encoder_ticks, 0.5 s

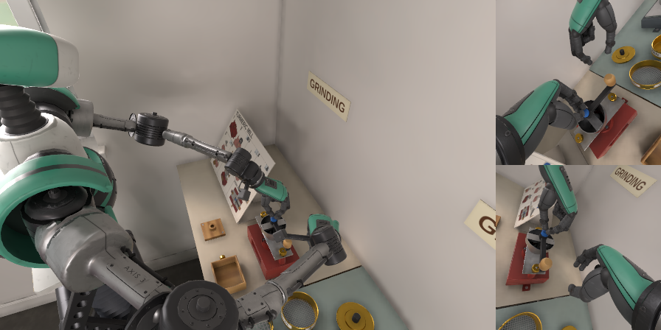R joints 82 74 -102 87 130 -35 -59, 508 -339 221, 12 12 -99, 69 70 17, 38, tips 15 20 124, 23 73 126, 6 73 125, -10 40 66, -21 39 60. L joints 63 -3 -78 70 37 -62 40, 486 -194 210, 0 -1 -100, -82 57 0, 0, tips 15 -41 123, 23 -53 124, 6 -57 124, -10 -41 61, -21 -39 56. Torso joints 407. Base. Camera 94 -657 906, 42 65 -64, 83 -55 -2
2978,2887,888,3042,3530,1654,1378,38,15,20,124,23,73,126,6,73,125,-10,40,66,-21,39,60,2767,2015,1161,2849,2472,1339,2501,0,15,-41,123,23,-53,124,6,-57,124,-10,-41,61,-21,-39,56,407,0,0,2048

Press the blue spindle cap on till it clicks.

2973,2879,891,3027,3540,1650,1367,38,15,20,124,24,73,125,6,73,125,-10,40,66,-21,39,60,2783,2010,1108,2816,2501,1380,2520,0,16,-42,122,22,-51,124,6,-54,123,-10,-41,61,-21,-40,55,407,0,0,2048
